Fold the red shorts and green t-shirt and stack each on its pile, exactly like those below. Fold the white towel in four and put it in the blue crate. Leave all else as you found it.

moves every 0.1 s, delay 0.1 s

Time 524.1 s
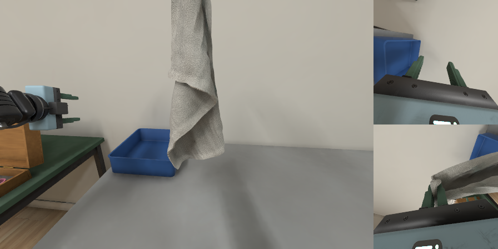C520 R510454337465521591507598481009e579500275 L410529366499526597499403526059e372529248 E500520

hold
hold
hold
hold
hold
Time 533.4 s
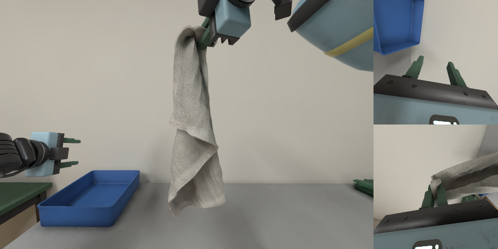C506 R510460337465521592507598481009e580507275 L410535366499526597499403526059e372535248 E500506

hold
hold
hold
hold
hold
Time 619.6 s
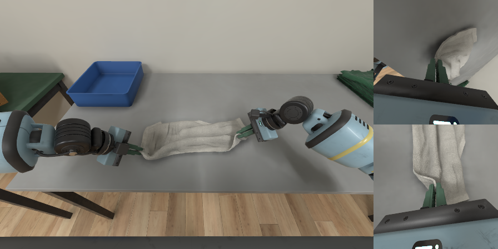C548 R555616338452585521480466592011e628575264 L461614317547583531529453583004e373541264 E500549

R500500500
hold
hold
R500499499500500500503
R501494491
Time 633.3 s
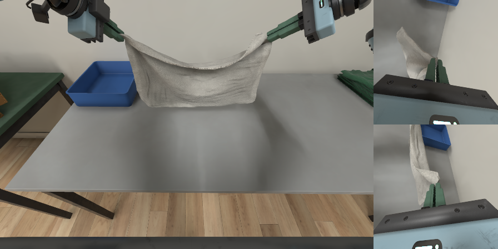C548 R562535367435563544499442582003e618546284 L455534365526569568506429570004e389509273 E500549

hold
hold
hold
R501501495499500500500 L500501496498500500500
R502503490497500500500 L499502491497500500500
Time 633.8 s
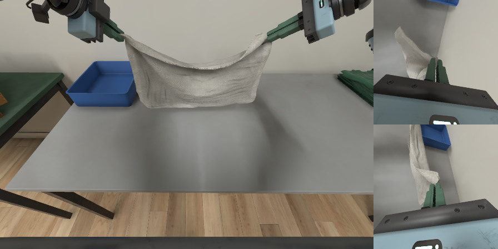C548 R562535366435563544499443582003e618546284 L455535365526569567506429570004e389509273 E500549

R502503487497500500500 L498503487497499500500
R502504485496500499500 L498504484496499500500
R503505482495500499500 L498505482494499500500
R503505481495500500500 L498505481494500499500e495496493
R503505480495500500500 L498505480494500499500e494497492
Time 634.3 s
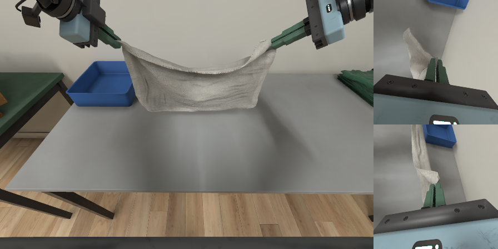C548 R563537358436566539499449586003e622548281 L455537357525574562505435576005e386509271 E500549

R503505479495500499500 L498505479494499500500
R503506479494500499500 L498506479494499500500
R503505479494500499500e510498490 L498504479494499500500
R503505480495500499500 L498505480493499500500
R503504480495500500500 L498505481494500500500
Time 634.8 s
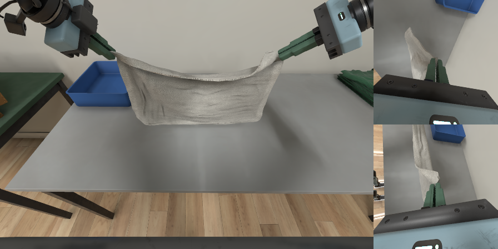C548 R565540346437571532499458591003e628549274 L454540344525581553503445583005e382508266 E500549

R503504482495500500500 L498505482494500500500
R503504484496500499500 L498504483495499500500
R502504486496500499500 L498503486496499500500
R502503489497500500500 L499503489497500500500
R501501494 L500502494
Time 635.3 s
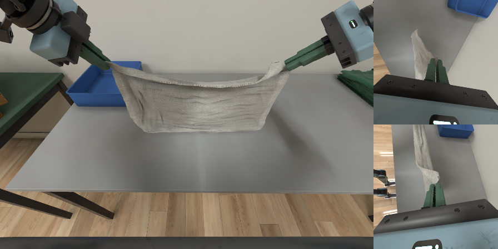C548 R567542338438574527499465594003e631549271 L453542337525585547502451587005e380509264 E500549

R500500498499500500500 L500501498498500500500
hold
hold
hold
hold
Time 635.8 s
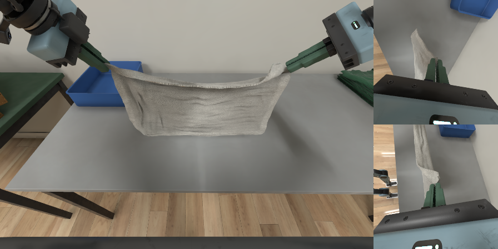C548 R567542337438574526499466594003e632549270 L453542335525586545502453588005e380509264 E500549

hold
hold
hold
hold
hold
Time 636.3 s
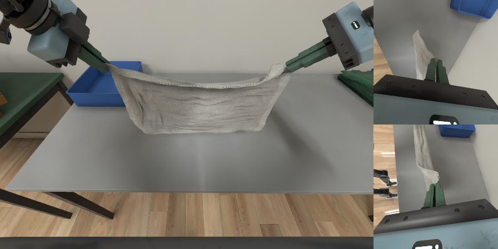C548 R567542337438574526499466594003e632549270 L453542335525586545503453588005e380509264 E500549

hold
hold
hold
hold
hold
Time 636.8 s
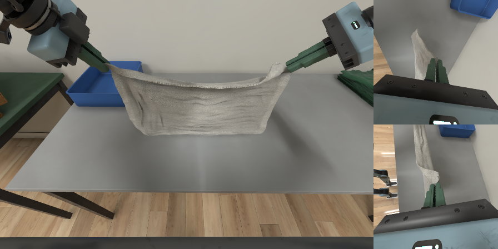C548 R567542337438574526499466594003e632549270 L453542335525586545503453588005e380509264 E500549

hold
hold
hold
hold
hold
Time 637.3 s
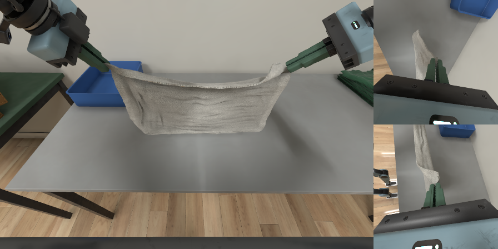C548 R567542337438574526499466594003e632549270 L453542335525586545503453588005e380509264 E500549

hold
hold
hold
B496500500
B483500500
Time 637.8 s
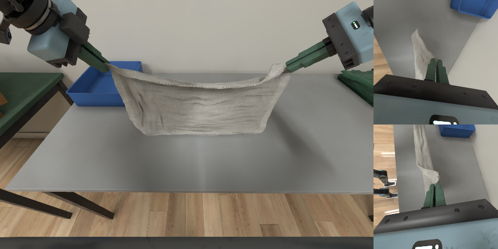C549 R567542337438574526499466594003e632549270 L453542335525586545503453588005e380509263 E500549

B468500500
B456500500
B453500500
B458500500
L500501503 B471500500
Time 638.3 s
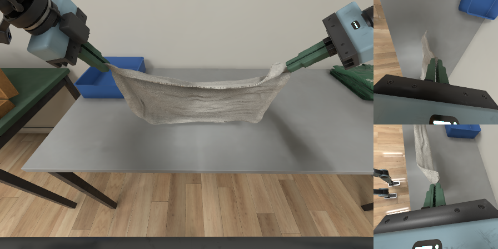C548 R567542337438574527499465594003e632550271 L453542336525586545503453588005e380509265 E500549

B488500500
hold
hold
hold
hold
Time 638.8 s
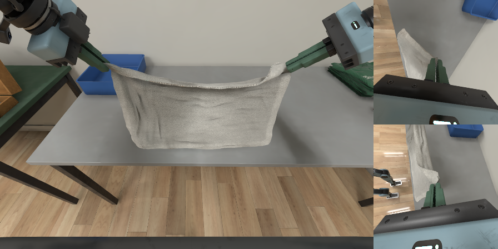C549 R567542337438574526499466594003e632549269 L453542335525586545503453588005e380509263 E500549

hold
hold
hold
hold
hold
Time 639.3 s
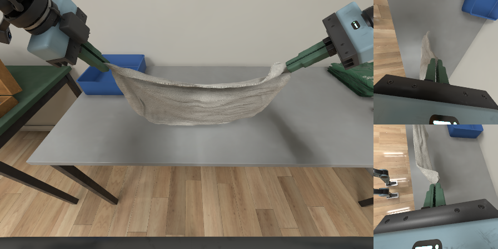C548 R567542337438574526499466594003e632549270 L453542336525586545503453588005e380509264 E500549

hold
hold
R500501495499500500500 L500501495499500500500
R500501489 L500501490498500500500
R500501486498500499500 L500501487497500500500
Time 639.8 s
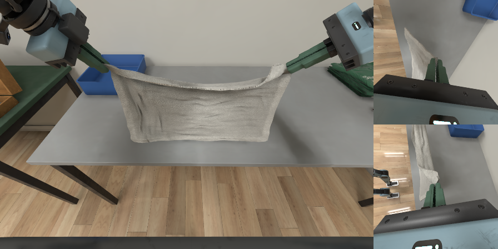C549 R567543335438574526499466594003e632550269 L453542334525586544503454589005e380509263 E500549

R500502486498500499500 L499502486497500499500
R500503486498500500500 L499503485497500499500
R500503485498500500500 L500503485497500500500
R501504484497500499500 L500504485496500500500
R501505484497500499500 L500505485496500499500
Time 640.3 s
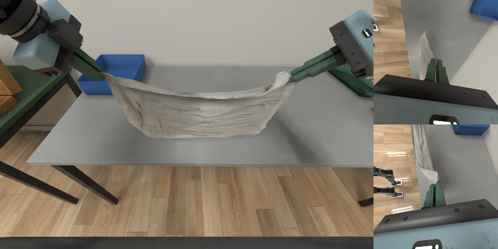C548 R567544327439575524499469595003e636550265 L453544326526588540502458591005e377510261 E500549

R500506485497500499500 L500506484496501499500
R500507485 L499506484496501500500
R500507485497500499500 L499507485496500500500
R500508485 L500508486496500499500e496502495
R500509487497500500500 L500509487495500499500e496501495
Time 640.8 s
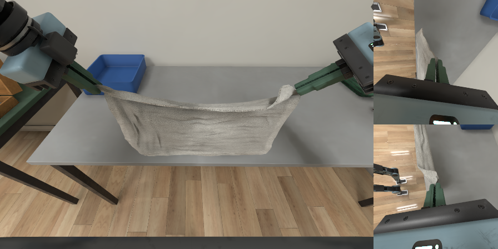C548 R567548319440578520499474597003e639550260 L453547318527590533502465594005e375512258 E500549

R500509488497500500500 L500509487495500499500
R501510489497500499500 L500510489495500500500
R500510490497500499500 L500511490496500500500
R500512491497500499500 L500512491496501500500
R500514492497500500500 L500514492496501500500
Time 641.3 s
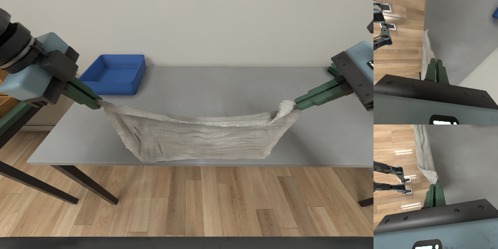C548 R567554312441579516499480598003e642551254 L453553311528593525503473596005e373514257 E500549

R500517493497500500500 L500516493496500500500
R501519493497500500500 L500519493496500500500
R501521494497500500500 L500521494496500500500
R501522494497500500500 L499522494496500500500
R500523495497500500500 L499523495497500500500e498504499
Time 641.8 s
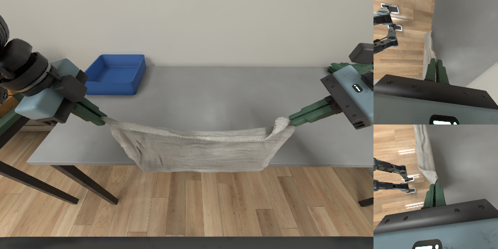C548 R567564309441580512499485599003e644552249 L453563308528594519503480598005e372517257 E500549

R500524496497500500500 L500524495497500500500e499506501
R501524497497500499500 L500523496496500500500e500507503
R501524498497500499500e503500493 L500523498496500500500
R500523499498500500500e502500494 L500522499496500500500
R500522500498500500500 L500522499496500500500
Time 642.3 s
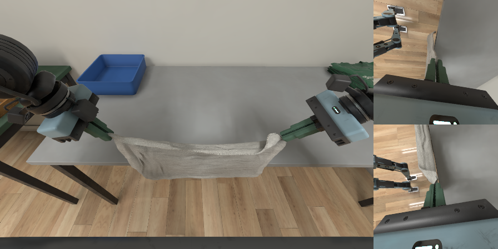C548 R567577307441581508499490599003e646554244 L453576305528595513503486599005e372521258 E500549

R500524501497500500500 L500523501496500500500
R501523503497500500500 L500523502496500500500
R501522503497500500500 L500522503496500500500
R500522503 L499521504497500500500
R500520505498501500500 L499520504497500501500
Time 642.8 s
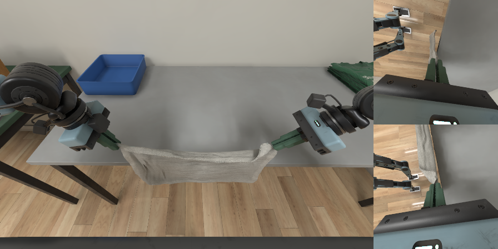C548 R567589308441581503499495600003e645557244 L453588306528596506503493600005e373525262 E500549

R500518505497500500500 L500518505496500500500
R501516508497500499500 L501516507497500500500
R501515511497500499500 L500516510497500500500
R501514514498500500500 L500515514e507502510
R500514517498500500500 L500514516498500500500
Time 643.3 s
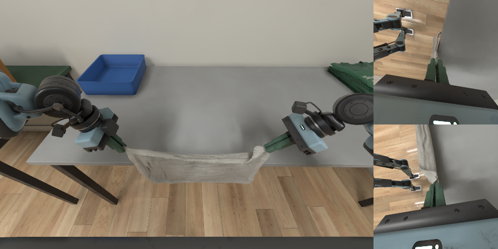C548 R568599312441581500499500600003e642563247 L453598310528596500503499600005e375529266 E500549

R500513519498501500500 L500513518497500500500
R500512519498501500500 L499513519497500500500
R500510519498500500500 L500511519498500500500
R501509519498500499500 L500509519498500500500
R501508518498500499500 L500508519498500500500
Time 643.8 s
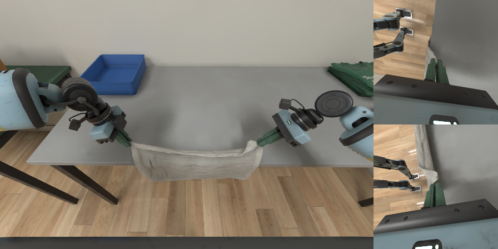C548 R567605323441581497499504600003e636569255 L452605321528596496503504600005e381532273 E500549

R500507517498500500500 L500508517498500500500
R500506516 L500506517
R500506516499500500500 L500505516499500501500
R500505516 L500505516499500501500
R501505516499500500500 L500505516499499500500
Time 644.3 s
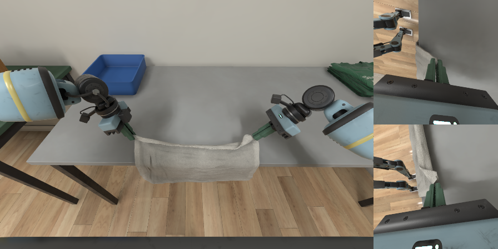C548 R567609333441581494499506600003e629572265 L452609331527596493503507600005e388535280 E500549

R501505515498500500500 L500505516e511502509
R500503515 L499504516499500500500
R500503514499501499500 L500503515
R500503513 L500503513499500500500
R500502514499500500500 L499502513498500500500
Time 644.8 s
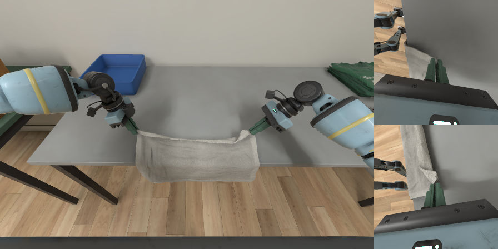C548 R567612341442581493499509600003e623573271 L452612340528596491503509600005e393537285 E500549

R501502513 L500502513
R500501511 L500502512
R500501509499500500500 L500501510
R500501506 L500500506
hold
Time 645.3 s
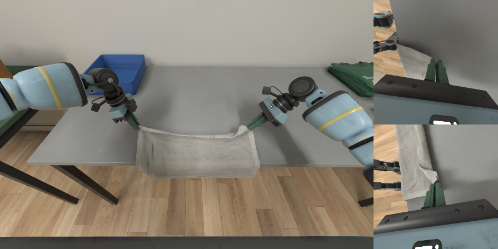C548 R567613346441580491499510599003e618572276 L452612345528596490503510599005e397539288 E500549

L500500500499500500500
hold
hold
hold
hold
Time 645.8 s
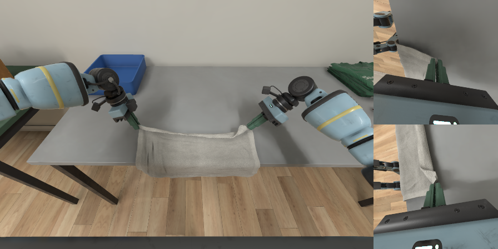C548 R567613347441580491499510599003e618572276 L452612345528595489503510599005e398539288 E500549

hold
B504500500
B513500500
B526500501
B540500501
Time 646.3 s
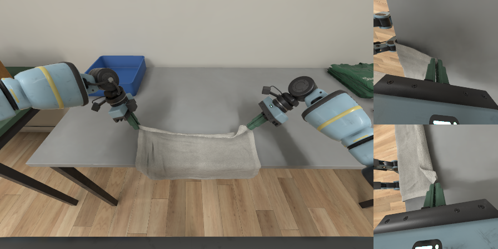C548 R567612347441580491499510600003e618572278 L452612346528596490503510599005e398539289 E500549

B551500501
B557501501
B559501501
B558500501
B554500502
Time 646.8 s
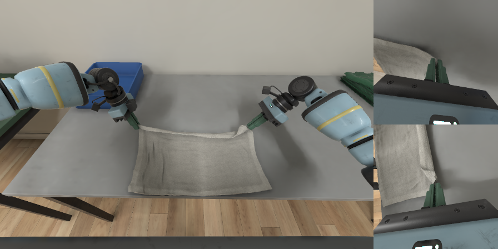C548 R567613347441580491499510599003e618572273 L452612345528595489503510599005e398539285 E500549

B547500501
B536500501
B523500501
B510500500
hold
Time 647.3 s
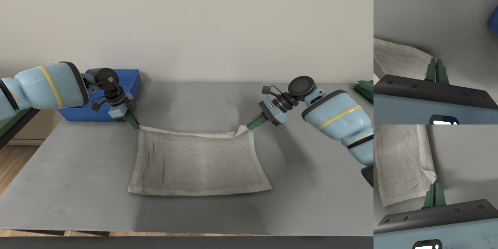C549 R567613346441580491499511599003e618572276 L452613345528595489503511599005e398539287 E500549

hold
hold
hold
hold
hold
